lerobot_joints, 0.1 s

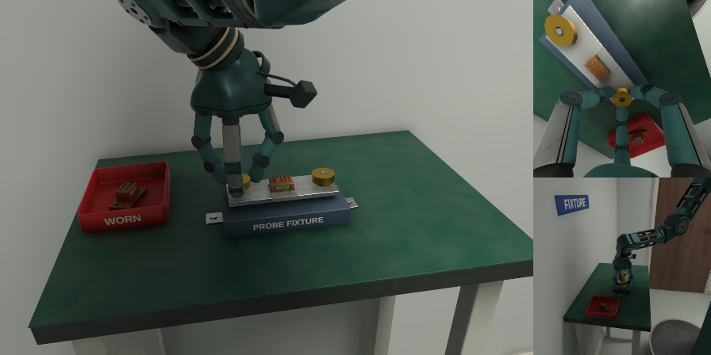R joints -63 27 59 -39 -94 -79, 333 351 60, -1 0 -100, -79 61 1, 28, tips 0 -23 152, 20 11 152, -18 11 152. Torso joints 803. Base. Camera -102 129 326, 81 34 -48, 37 -93 -4
{"j1.pos": -63.3, "j2.pos": 26.6, "j3.pos": 58.7, "j4.pos": -38.8, "j5.pos": -93.5, "j6.pos": -78.9, "grip.pos": 19, "thumb_x.pos": 0.0, "thumb_y.pos": -23.2, "thumb_z.pos": 152.0, "index_x.pos": 19.7, "index_y.pos": 11.4, "index_z.pos": 152.3, "middle_x.pos": -18.4, "middle_y.pos": 10.6, "middle_z.pos": 152.2, "t1.pos": 802.8, "forward.pos": 0.0, "left.pos": 0.0, "turn_left.pos": 0.0}

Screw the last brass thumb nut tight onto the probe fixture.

{"j1.pos": -63.2, "j2.pos": 19.2, "j3.pos": 70.6, "j4.pos": -38.6, "j5.pos": -79.2, "j6.pos": -102.9, "grip.pos": 26, "thumb_x.pos": 0.0, "thumb_y.pos": -29.2, "thumb_z.pos": 152.0, "index_x.pos": 24.7, "index_y.pos": 14.4, "index_z.pos": 152.3, "middle_x.pos": -23.0, "middle_y.pos": 13.4, "middle_z.pos": 152.1, "t1.pos": 802.8, "forward.pos": 0.0, "left.pos": 0.0, "turn_left.pos": 0.0}
